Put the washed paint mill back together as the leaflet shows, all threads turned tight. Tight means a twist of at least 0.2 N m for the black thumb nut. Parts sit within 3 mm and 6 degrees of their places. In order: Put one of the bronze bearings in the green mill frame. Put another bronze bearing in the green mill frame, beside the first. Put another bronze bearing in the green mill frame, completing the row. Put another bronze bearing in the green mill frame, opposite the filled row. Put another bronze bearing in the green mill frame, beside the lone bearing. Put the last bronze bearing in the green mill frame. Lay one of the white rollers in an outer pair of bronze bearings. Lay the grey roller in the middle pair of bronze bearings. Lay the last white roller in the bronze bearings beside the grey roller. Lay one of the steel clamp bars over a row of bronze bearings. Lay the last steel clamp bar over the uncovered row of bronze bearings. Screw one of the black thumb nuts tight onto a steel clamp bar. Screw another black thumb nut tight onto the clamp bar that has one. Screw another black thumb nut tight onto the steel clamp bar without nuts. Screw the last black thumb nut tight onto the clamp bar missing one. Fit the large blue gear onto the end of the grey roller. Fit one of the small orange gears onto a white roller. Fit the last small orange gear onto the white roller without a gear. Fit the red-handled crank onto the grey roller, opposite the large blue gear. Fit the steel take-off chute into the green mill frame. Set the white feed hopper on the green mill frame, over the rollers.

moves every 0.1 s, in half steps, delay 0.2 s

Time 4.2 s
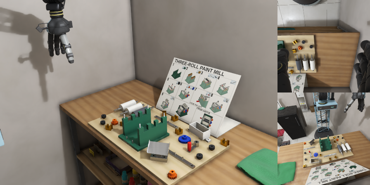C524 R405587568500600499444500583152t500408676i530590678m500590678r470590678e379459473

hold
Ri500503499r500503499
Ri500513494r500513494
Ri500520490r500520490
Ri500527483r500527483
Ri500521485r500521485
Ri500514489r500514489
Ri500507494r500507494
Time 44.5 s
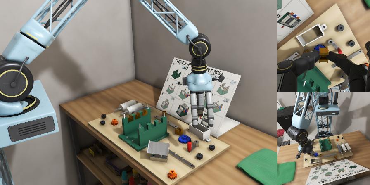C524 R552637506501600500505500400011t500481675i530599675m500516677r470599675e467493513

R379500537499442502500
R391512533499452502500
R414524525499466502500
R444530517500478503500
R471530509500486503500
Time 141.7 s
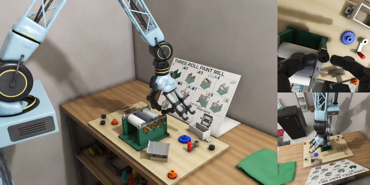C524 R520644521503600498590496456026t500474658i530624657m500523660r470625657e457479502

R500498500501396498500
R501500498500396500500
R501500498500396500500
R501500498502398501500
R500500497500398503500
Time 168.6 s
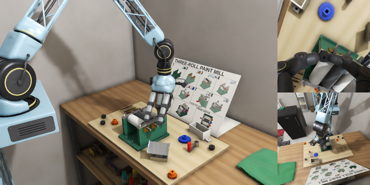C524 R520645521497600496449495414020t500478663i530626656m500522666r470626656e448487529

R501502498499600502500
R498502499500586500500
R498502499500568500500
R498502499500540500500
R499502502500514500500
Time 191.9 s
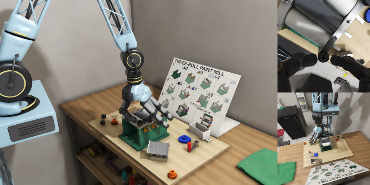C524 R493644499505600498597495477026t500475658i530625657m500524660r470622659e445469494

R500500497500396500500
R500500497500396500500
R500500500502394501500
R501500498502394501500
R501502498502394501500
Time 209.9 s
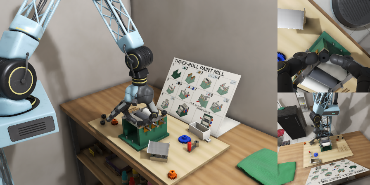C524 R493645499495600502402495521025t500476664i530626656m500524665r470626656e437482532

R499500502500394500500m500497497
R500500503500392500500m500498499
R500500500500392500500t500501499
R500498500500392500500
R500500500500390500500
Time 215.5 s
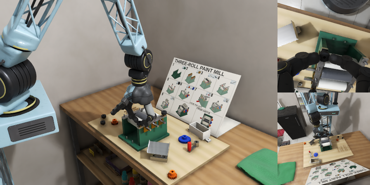C524 R493645499496600504431495572018t500480664i530626656m500521665r470626656e462476449

R499504502500610500500
R499504502500610500500
R499502502500610500500
R500502503500610500500
R500502503499610502500
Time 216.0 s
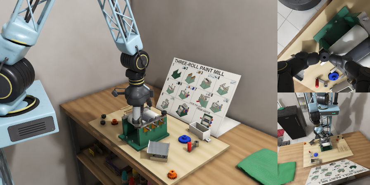C524 R493645499501600505526495596018t500480664i530626656m500521665r470626656e455470464

R500502503499610502500
R502502504498610499500
R503502502498608499500
R503504502498608499500
R502504501498610499500
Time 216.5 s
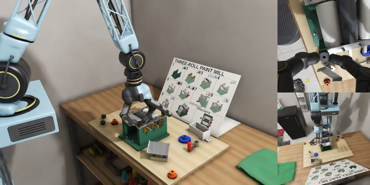C524 R492644499504600502596495527018t500479664i530626656m500521665r470626656e449468481

R502502501500612500500
R502502501500614500500
R503504500499616502500
R504504501497616500500
R503502500497616500500
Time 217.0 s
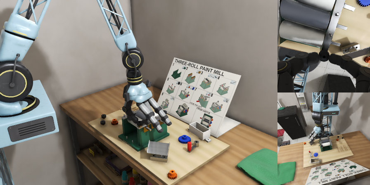C524 R493644499503600497571496430018t500479664i530626656m500521665r470626656e444469497

R501502498498616499500e489516554
R501504498500614500500
R502504497500612500500
R501502498500612500500
R500502497499612502500
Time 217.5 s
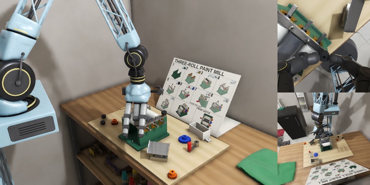C524 R493644500498600496471495405018t500479664i530626656m500521665r470626656e441473512

R500502497499610502500
R500504497500606500500
R500504497500606500500
R498502499499606502500
R498502499499600502500
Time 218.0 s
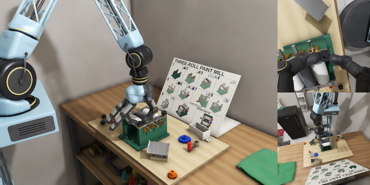C524 R493644499495600499403495476018t500479664i530626656m500521665r470626656e438479525

R498504499500580500500
R498504499500556500500e489524536
R497502500500528500500
hold
hold
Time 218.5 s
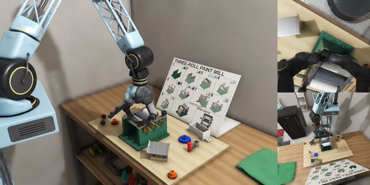C524 R493645499495600503412494547018t500480664i530626656m500521665r470626656e436485535

R499502502500500500500
R499502502
Rt500499500m500499500
Rt500499500
Rm500501500
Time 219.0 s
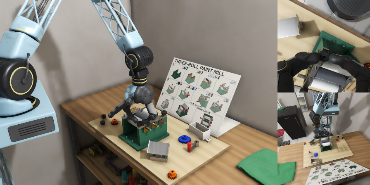C524 R493644499495600503413494548019t500479664i530626656m500521666r470626656e435485536

R497502500
R497502500500496500500t500499500m500502500
R499502502500482500500m500502500
R500502500500460500500t500496500m500504500
R500502500500430500500t500493498m500504498
R500500500500406500500t500493495i500499501m500502496r500499501
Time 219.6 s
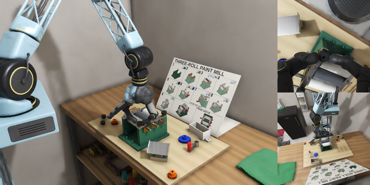C524 R493645499495600502406494534023t500477664i530626656m500524665r470626656e436484535

R500500500500398500500t500497495m500499496
R500500500500398500500t500501497
R499500502500396500500t500502498m500498498
R499498502500394500500t500502499
R500498500500392500500
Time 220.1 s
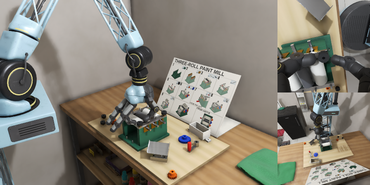C524 R493645499495600498412494453029t500473659i530625656m500525661r470625656e438480527

R500500500501392498500
R498500499501394498500
R498500499500394500500
R500500500500392500500
R500500500502392501500
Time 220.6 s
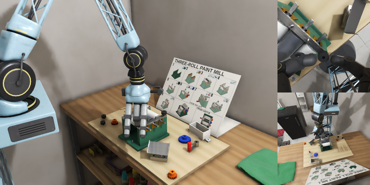C524 R493645499500600495506495400026t500474658i530625657m500524660r470625657e441473511

R498498499502392501500
R498498499502390501500
R500500500502388501500
R501500498502388501500
R501500498500400503500
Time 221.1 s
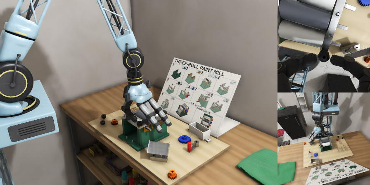C524 R493645499503600498590496457026t500474658i530625657m500524660r470625657e445469496

R498500499500422503500
R500500500502450501500
R501500498502480501500
hold
hold
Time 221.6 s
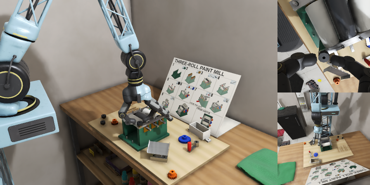C524 R493645499502600500598498518026t500474658i530625657m500524660r470625657e449469486

R500500500500500500500
Rt500502500m500497500
Rt500504500m500495500
Rt500504500m500495500
Rt500504500m500495500
Rt500504500m500499500
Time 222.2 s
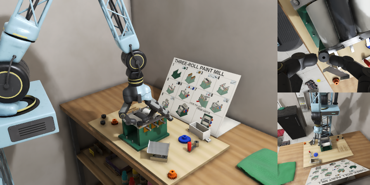C524 R493645499502600500598498518021t500476658i530625657m500520660r470625657e449469486

hold
Rt500500499i500499501m500497499
Rt500501498i500497503m500493497r500497503
R500500500500508500500t500502498i500496503r500495505
R498500499500522500500i500497503r500494505
R497500500500544500500i500497502m500493497r500496503
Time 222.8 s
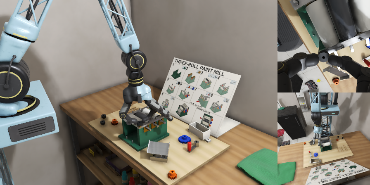C524 R493645499502600500599498517017t500478658i530624658m500519660r470624658e449469486

R498500499500570500500t500503498i500495504m500492497r500498502
R498500499500588500500t500504498m500491496r500496503
R500500500500594500500i500494504r500495504
R500500500500594500500t500505497i500495504m500490495r500497502
R500500500500594500500i500495503m500489495r500497502
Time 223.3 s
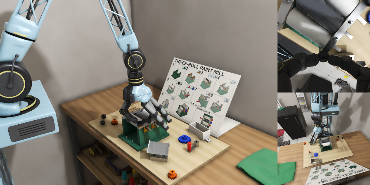C524 R493645499502600499592498460017t500478658i530617663m500519660r470617664e447469492

R500500500500594500500t500507497m500488495r500497502
R500500500498592499500i500497502m500488494r500496503
R499500502498592499500t500508496i500498502m500487493r500496503
R500502500500592500500
R500502500500584500500i500497502m500485492r500498501
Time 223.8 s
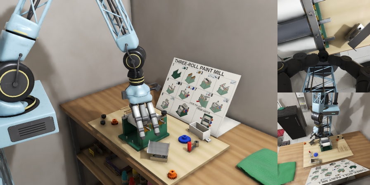C524 R493645499500600497517497401016t500478658i530611668m500518661r470611668e442472507

R502502501499570502500
R502502501500548500500t500509495m500484491r500498501
R502500501498522499500t500510495i500498501m500483491r500496502
Ri500497502m500482490r500496502
Rt500511494i500496502r500496502
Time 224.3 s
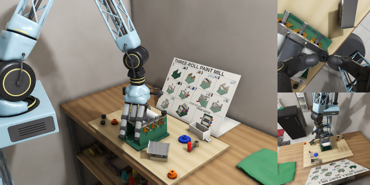C524 R493645499499600498463498407016t500478658i530607670m500518661r470608669e441474514

Rm500481489r500497502
hold
Rt500512494i500498501m500479488r500497502
Rt500512493i500497501m500479487r500497502
hold
Rt500513492i500497502m500477486r500497501
R500502500500506500500
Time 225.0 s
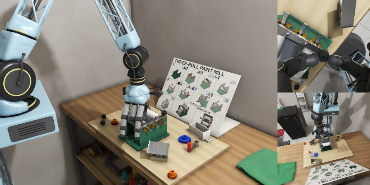C524 R493645499499600497462497407016t500479658i530601673m500519661r470601673e440474515

R502502501500524500500t500514492i500497502m500476485r500497501
R502500501500542500500
R503500500500554500500i500497501m500475485r500497501
R503500500500562500500
R503500500500564500500
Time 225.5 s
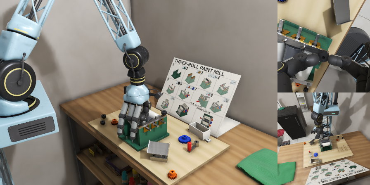C524 R493645499498600498438497422016t500479658i530597675m500518661r470597675e439476519

R503500500500566500500
R503500500500566500500i500499501r500499501
R503500500500566500500
R502500501500564500500
R502502501500560500500
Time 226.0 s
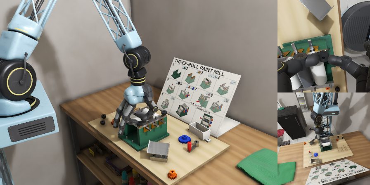C524 R493645499497600499406497466016t500479658i530596676m500519661r470595676e437478525

R502502501500548500500
R503502500500532500500
R503502500500516500500
hold
hold
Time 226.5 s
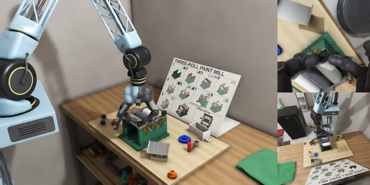C524 R493645499497600501400497508016t500479658i530595677m500519661r470594676e436482531

R502500501t500509495m500484491
Rt500501499m500497499
Rt500499500m500501500
hold
Rt500498500m500501500
R501500498m500502500
Rt500495500m500505500
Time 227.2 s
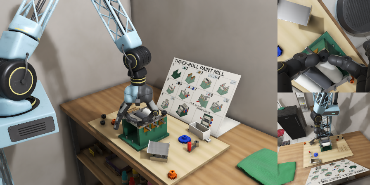C524 R493645499497600501400497509018t500478658i530595677m500519661r470594676e435482531

Ri500513493m500506500r500514493
Ri500520488m500504499r500520489
Rt500499500i500522486m500501499r500523486
R500496500i500516489r500515489
R500488500i500511492r500510492
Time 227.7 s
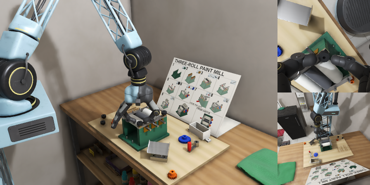C524 R493645499497600501400497509028t500474658i530609669m500525661r470610669e436482531

R491476509500496500500i500506495r500506495
R480466525500490500500i500503497r500504496
R464470551499476502500r500502498
R447486575499458502500i500503497
R435500592499444502500
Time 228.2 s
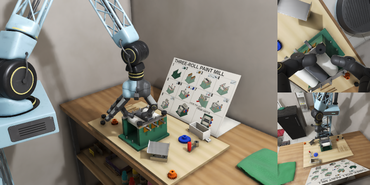C524 R490639503497600501400497503027t500474658i530622659m500525660r470623658e430478530

R432504596499436502500
R432506596500428503500i500504496
R433508595500424503500
R434514593498424503500
R433520595498422503500i500503497
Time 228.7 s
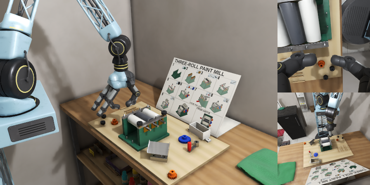C524 R471640530496600497419495441027t500474658i530622659m500525660r470624657e411473532

R434530593499422502500
R436540587499424502500i500503497
R438550584499430502500
R441560583499434502500
R450560570502444501500
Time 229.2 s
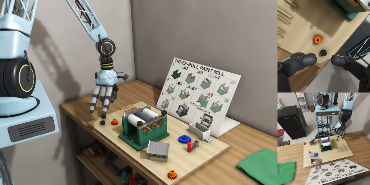C524 R455647552498600492473492404027t500474658i530621660m500525660r470624657e404476539

R461556551502458501500i500503497
R474546533502474501500
R485534521502486501500
R495522511502494501500i500503497
R498514503
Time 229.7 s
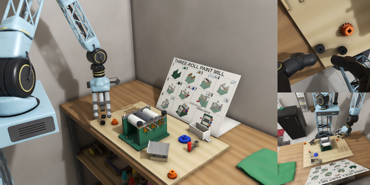C524 R444663568501600491515491402027t500474658i530620661m500525660r470624657e403488552

R499508502i500503497
R500502500501500498500i500503497
Ri500503497
Ri500503497
hold
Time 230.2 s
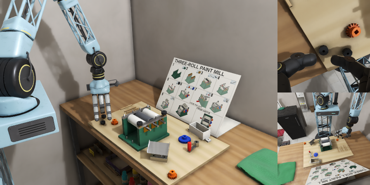C524 R444665569501600491516491402027t500474658i530617663m500525660r470624657e404489553

R501506498
R502516497
R504524498i500506495
R501528498
R501524498
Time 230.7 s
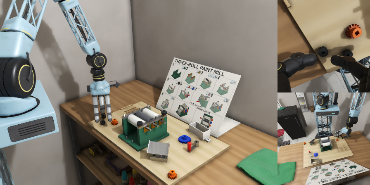C524 R444667568501600491516491402027t500474658i530616665m500525660r470624657e405490554

R500514500i500505496
R500506500i500505496
R500502500i500505496
Ri500504496
hold
